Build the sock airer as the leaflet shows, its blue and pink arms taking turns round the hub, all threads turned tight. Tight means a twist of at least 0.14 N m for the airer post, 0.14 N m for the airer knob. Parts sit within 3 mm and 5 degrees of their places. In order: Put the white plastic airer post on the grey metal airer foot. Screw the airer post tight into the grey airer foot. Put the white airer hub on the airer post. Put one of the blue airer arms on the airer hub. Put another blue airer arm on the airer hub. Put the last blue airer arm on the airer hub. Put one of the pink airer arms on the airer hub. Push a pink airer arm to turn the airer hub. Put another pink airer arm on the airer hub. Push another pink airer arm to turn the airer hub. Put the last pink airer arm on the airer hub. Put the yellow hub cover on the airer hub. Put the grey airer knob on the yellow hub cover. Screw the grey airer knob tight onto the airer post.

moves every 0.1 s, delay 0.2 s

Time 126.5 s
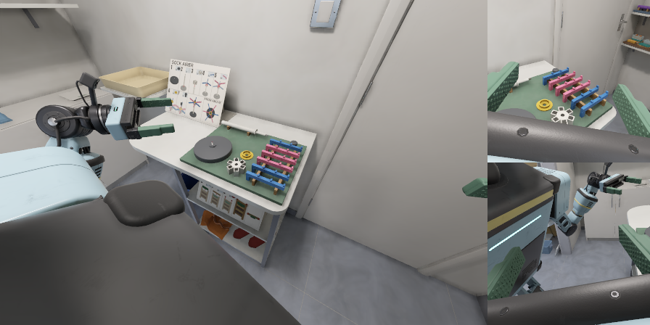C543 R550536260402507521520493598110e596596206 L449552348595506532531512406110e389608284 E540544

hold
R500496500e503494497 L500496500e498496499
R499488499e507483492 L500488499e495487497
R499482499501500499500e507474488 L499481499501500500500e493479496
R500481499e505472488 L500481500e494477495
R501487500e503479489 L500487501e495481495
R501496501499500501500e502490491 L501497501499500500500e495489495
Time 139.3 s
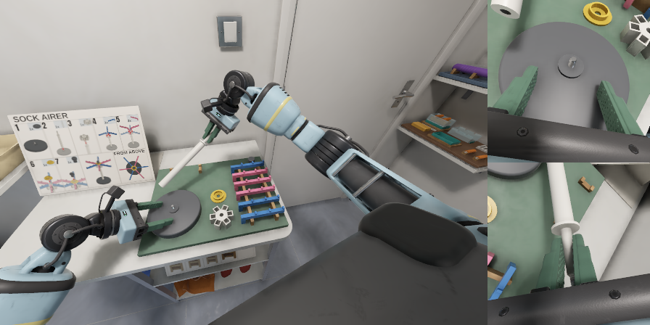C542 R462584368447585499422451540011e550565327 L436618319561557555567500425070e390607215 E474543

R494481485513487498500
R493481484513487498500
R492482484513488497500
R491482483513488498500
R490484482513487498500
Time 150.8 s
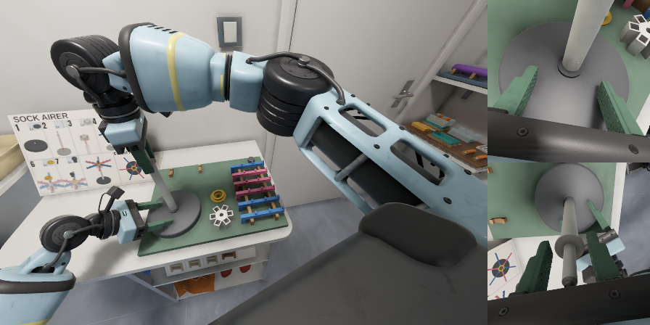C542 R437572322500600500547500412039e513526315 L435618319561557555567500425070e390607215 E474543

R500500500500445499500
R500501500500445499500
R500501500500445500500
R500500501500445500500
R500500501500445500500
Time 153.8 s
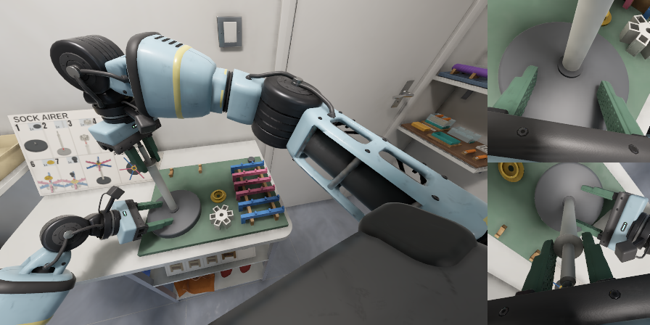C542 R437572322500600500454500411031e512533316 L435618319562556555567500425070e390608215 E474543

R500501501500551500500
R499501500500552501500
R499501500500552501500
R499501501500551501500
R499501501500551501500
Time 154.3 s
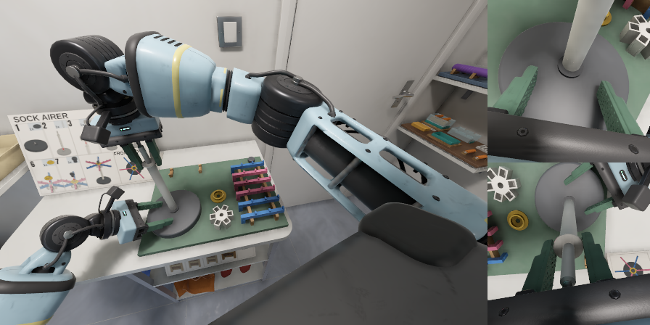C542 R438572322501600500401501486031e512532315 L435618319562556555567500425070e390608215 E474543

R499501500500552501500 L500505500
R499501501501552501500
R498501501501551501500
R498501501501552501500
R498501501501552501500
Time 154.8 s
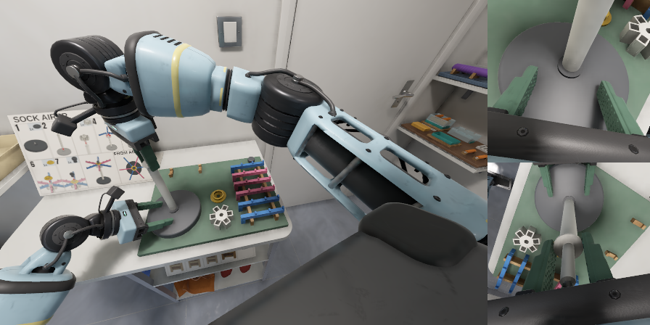C542 R438572322501600500432501573031e512532315 L435618319561556555567500425070e390608215 E474543

R498500501501551501500
R498500501501551501500
R498500502502552501500
R498500502502552501500e502494500
R498500502502552500500
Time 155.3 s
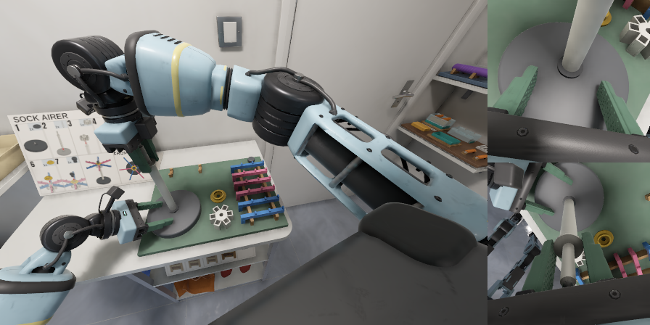C542 R438572322501600499522501597031e513531315 L435618319561556555567500425070e390608215 E474543

R498500502501552500500
R498500502501551500500
R498500502501551500500
R498500503501552500500
R499500503501552500500
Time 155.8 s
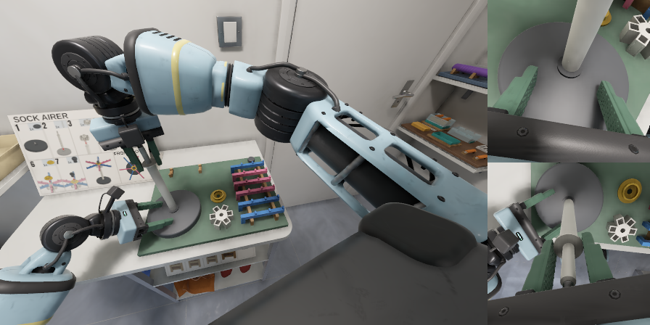C542 R438572322500600499593500536031e513529315 L435618319561556555567500425070e390608215 E474543

R499500503501552500500
R499500503501551500500
R499500503501551500500
R499500502501552500500
R500500502500550500500
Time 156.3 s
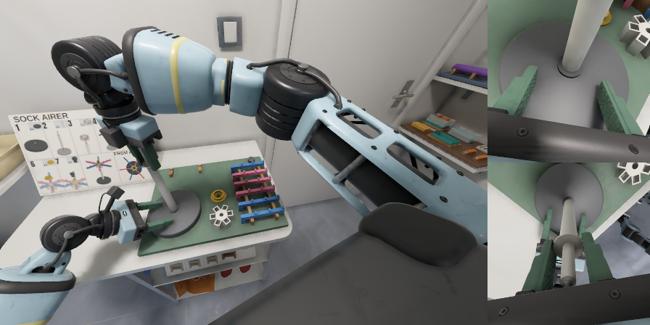C542 R438573322500600500583500444031e513528315 L436618319561556555567500425070e390608215 E474543

R500500502500538500500
R500500502500524500500
R500500502500512500500
hold
hold
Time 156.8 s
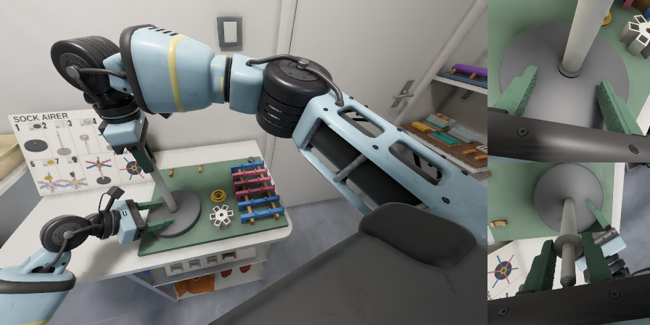C542 R438573322500600500527500404031e513527315 L436618319562556555567500425070e390608215 E474543

R500500502500492500510
R500500502500482500508
R500500501500467500500
R500501500500454500500
R500501500500449500500
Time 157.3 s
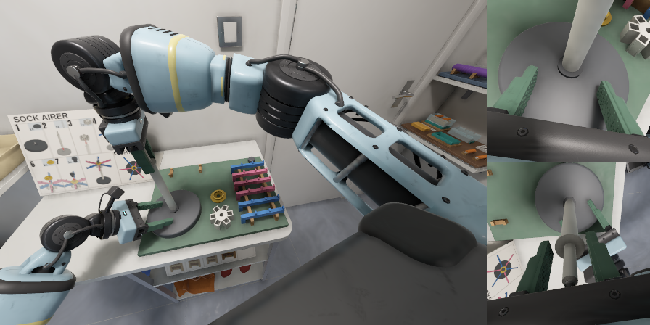C542 R438572323500600500544500410039e513527315 L436618319562556555567500425070e390608215 E474543

R500500501500449500500
R500500501500449500500
R499500501500449500500
R499501500501449499500
R500501500501448499500
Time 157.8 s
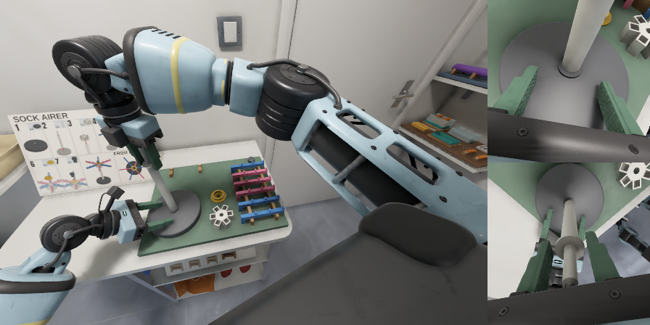C542 R438572323500600500599500484039e513529315 L436618319562556555567500425070e390608215 E474543

R500501500500448500500
R500500501499449500500
R500500501500449500500
R499500500500448500500
R499500500500448500500
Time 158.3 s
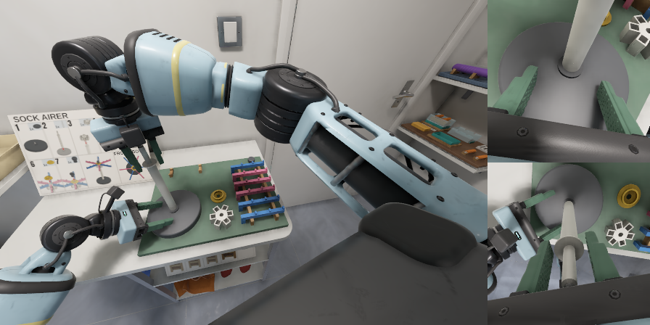C542 R438572323500600500569500572039e513530315 L436618319562556555567500425070e390608215 E474543

R500500500500448499500
R500501501500449499500
R500501501500449500500
R500501500500448500500
R500500500500448500500
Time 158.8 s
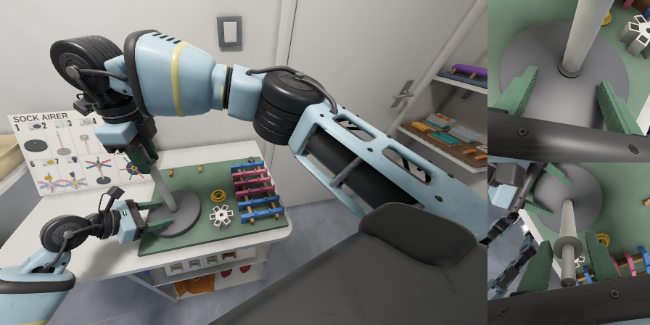C542 R437573323500600500479500598039e513532316 L436618319562556555567500425070e390608215 E474543

R499500500500448499500
R500500501500449499500
R500501501500449500500
R500500501499449500500
R499500501500448499500
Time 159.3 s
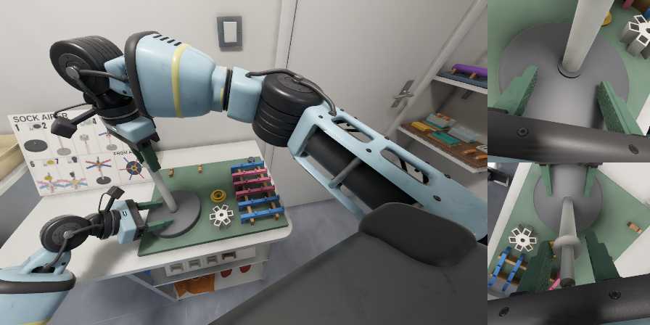C542 R438572322500600500407500538039e513532316 L436618319562556555567500425070e391608215 E474543

R499500500500448500500
R500501500500448500500
R500501501500448499500
R500500501500449499500
R499500500500451500500
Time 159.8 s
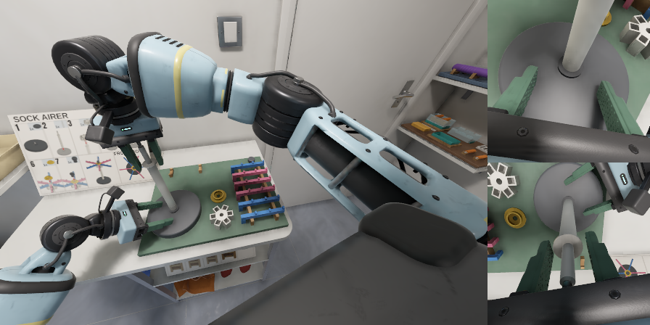C542 R438573323500600500417500444039e513533316 L436618319562556555567500425070e390608215 E474543

R500501500500463500500
R500501500500477500483
R500500501500496500500
R500501501500513500500
R500501501500532500500
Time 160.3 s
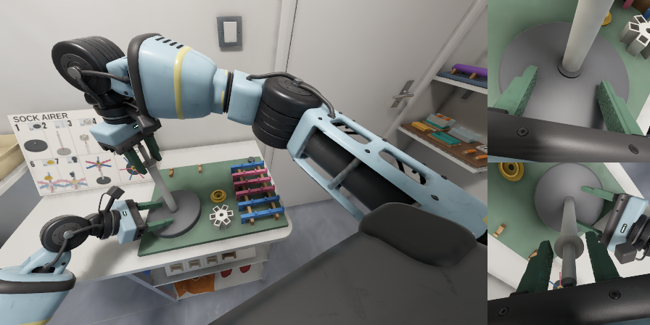C542 R438573322500600500469500405033e513533316 L436618319562556555567500425070e390608215 E474543

R500501501500545500500
R499501501500551500500
R499501501500552500500
R500501501500551500500
R499500501500551501500
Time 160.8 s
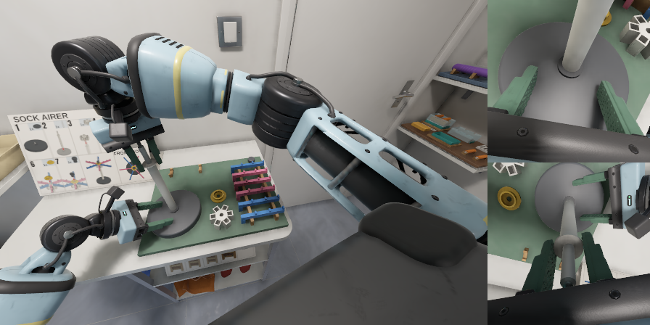C542 R438573322500600500414501449031e512533316 L436618319561556555567500425070e390608215 E474543

R499500501500552501500
R499500501500552501500
R499500501500552501500
R499500501501551501500
R499500501501551501500
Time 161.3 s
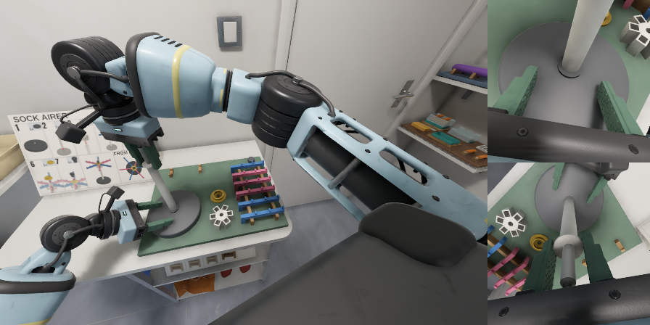C542 R438573322501600500414501551031e512533315 L436618319561556555567500425070e390608215 E474543

R498500501501552501500
R498500501501552501500
R498500501501551501500e503495500
R498500501501551501500
R498500502501552501500
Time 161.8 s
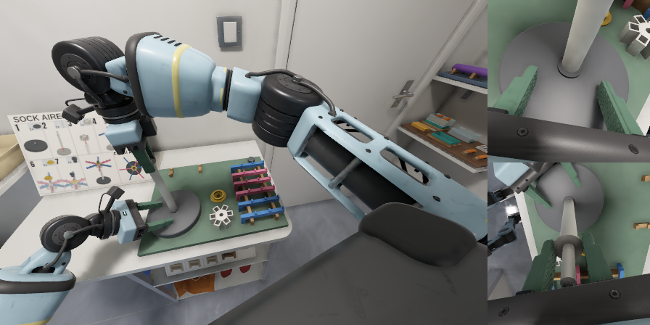C542 R438573322501600499483501599031e512531315 L435618319561556555567500425070e390608215 E474543

R498500502502552500500
R498500502502551500500
R498500502501551500500
R498500502501552500500
R499500502501552500500
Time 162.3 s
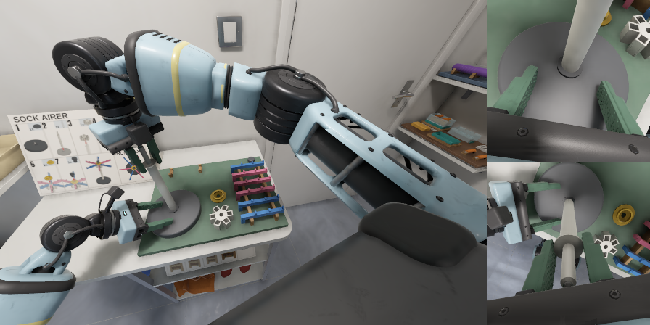C542 R438573322500600499572500569031e513530315 L435618319561556555567500425070e390608215 E474543

R499500502501552500500
R499500502501552500500
R499500502501551500500
R499500502501551500500
R499500502501551500500
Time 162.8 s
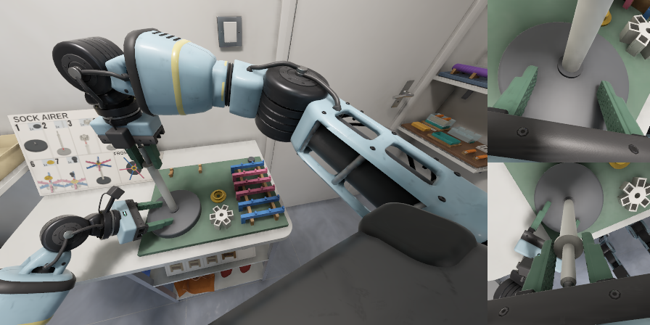C542 R438573322500600499598500479031e513529315 L436618319561556555567500425070e390608215 E474543

R499500502500552500500
R499500502500550500500
R499500502500538500500
R500500502500524500500
R500500502500512500500
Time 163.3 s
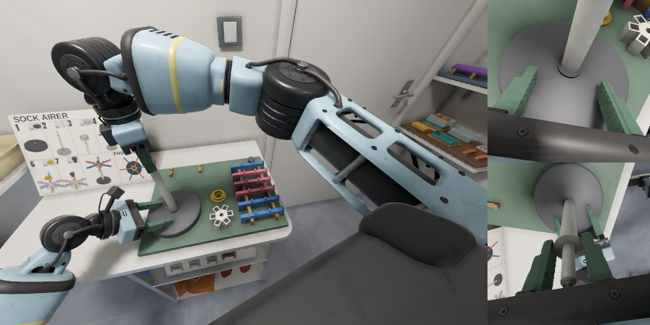C542 R437573322501600500542499409031e513527315 L436618319561556555567500425070e390608215 E474543

hold
hold
R499500501500492500510
R499500501500482500508
R500500502500467500500
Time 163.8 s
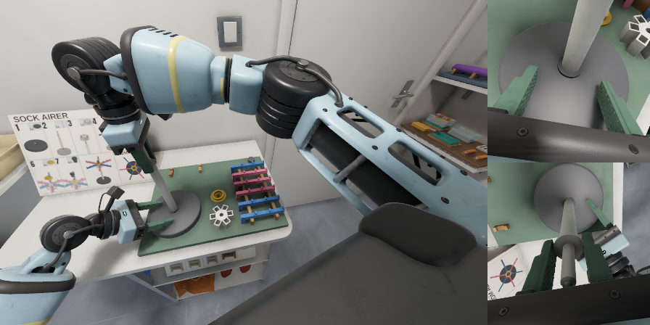C542 R438573322501600500531500405032e513527315 L436618319561556555567500425070e390608215 E474543

R500501501500454500500
R500501500500449500500
R500500500500449500500
R500500500500449500500
R500500501500448500500
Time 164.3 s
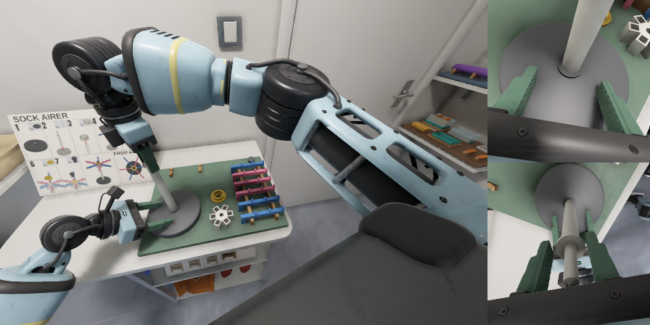C542 R438573322500600500585500448039e513529315 L436618319562556555567500425070e390608215 E474543

R500501501500449500500
R500501501500449500500
R499500500500448499500
R499500500500448499500
R499500500500449500500
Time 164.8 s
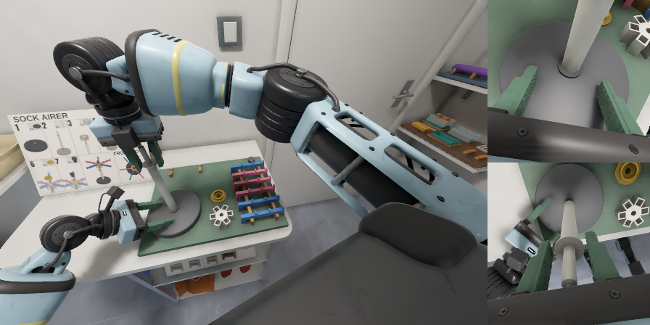C542 R438573323500600500591500541039e513530315 L436618319562556555567500425070e390608215 E474543

R500500501500449500500
R500500501500448500500
R500501500500448500500
R500501500500449500500
R500501501500449500500
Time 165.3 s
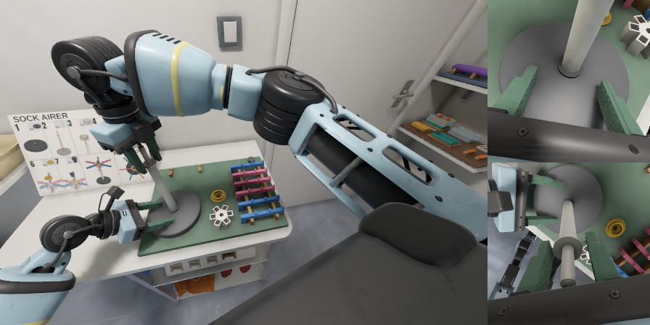C542 R437573322500600500517500599039e513531315 L436618319562556555567500425070e390608215 E474543

R500500501500448500500
R500500500500448499500
R500500500500449499500
R499501500500449500500
R499500501500449500500
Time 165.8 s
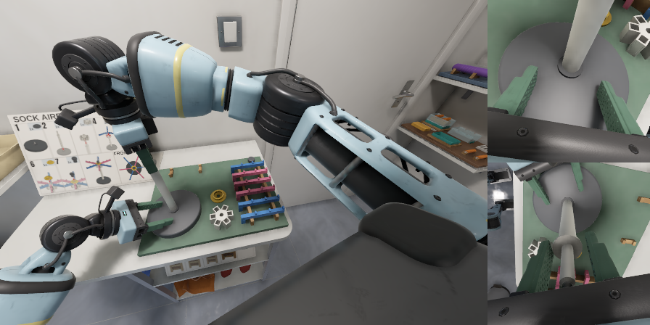C542 R438573322500600500428500569039e513532316 L436618319562556555567500425070e390608215 E474543

R500500501500449499500
R500500501500448499500
R499501500499448500500
R499501500499449500500
R500501501500449500500
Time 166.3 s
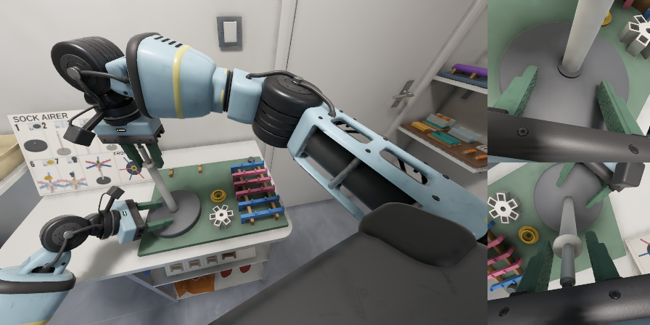C542 R438573323500600500402500480039e513533316 L436618319562556555567500425070e390608215 E474543

R500500500500448500500
R500500500500451499500
R500500500500462499500
R500501501500477500483
R500501501500496500500
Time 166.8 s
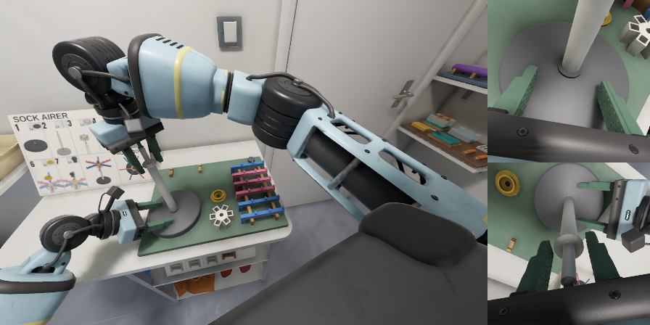C542 R438573322500600500458500409039e512533316 L436618319562556555567500425070e390608215 E474543

R500501501500514500500
R500501501500532500500
R500501501500545500500
R500501501500551500500
R499500501500551500500
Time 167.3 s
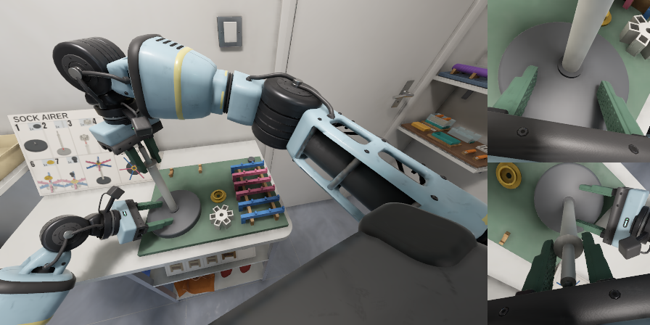C542 R438573322500600500440500420031e513534316 L436618319562556555567500425070e390608215 E474543

R499500501500551500500
R499500501501552500500
R499500501501552500500
R499500501501551501500
R499500501500551501500
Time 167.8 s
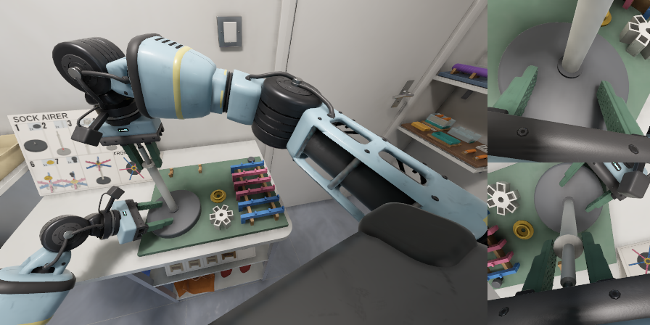C542 R438573322501600500400501504031e512533316 L435618319561556555567500425070e390608215 E474543

R499500501500552501500
R499500501501552501500
R498500501501552501500
R498500501501551501500
R498500501501551501500e501495500
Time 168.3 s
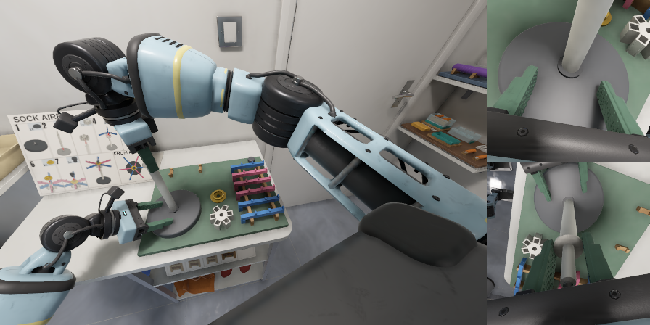C542 R438573322501600500447501585031e513532316 L436618319561556555567500425070e390608215 E474543

R498500501501552501500
R498500501501552501500
R498500502501551500500
R498500502501551500500
R498500502501551500500
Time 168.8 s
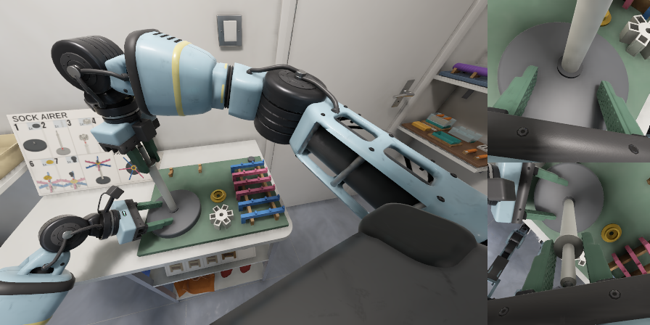C542 R438572322501600499549501587031e513530315 L436617319561556555567500425070e390607215 E474543

R498500502501552500500
R498500502501552500500
R499500502501552500500
R499500502501551500500
R499500502501552500500
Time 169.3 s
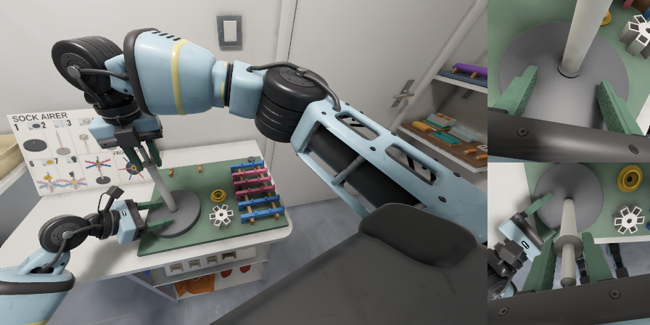C542 R438573322500600499598500518031e513529315 L436617319561556555567500425070e390607215 E474543

R499499502501552500500
R499499502501551500500
R499499502501551500500
R499499502500549500500
R500500502500538500500
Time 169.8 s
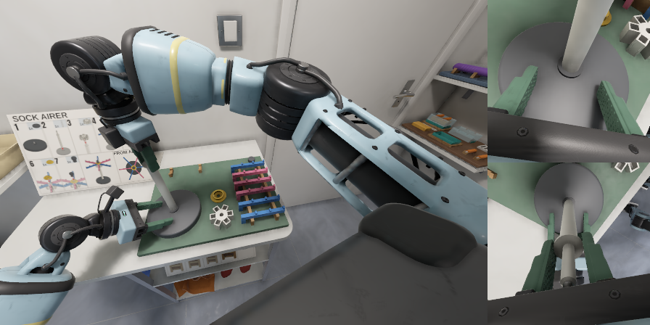C542 R438573322500600500571500429031e513527315 L436617319562556555567500425070e390607215 E474543

R500500502500524500500
R500500502500512500500
hold
hold
R500500502501492500510
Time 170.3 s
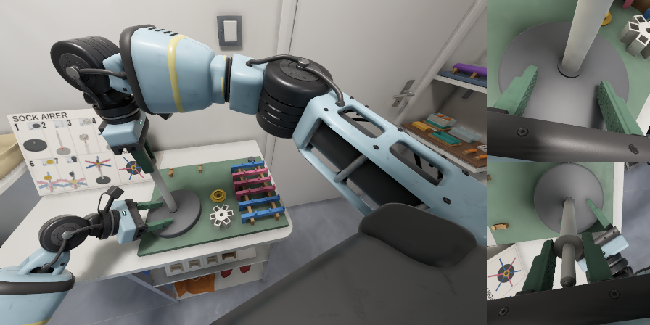C542 R438573322501600500527499404031e513527315 L436617319561556555567500425070e390607215 E474543

R500500502500482500508
R500500502500467500500
R499500500500454500500
R499500500500449500500
R500501500500448500500
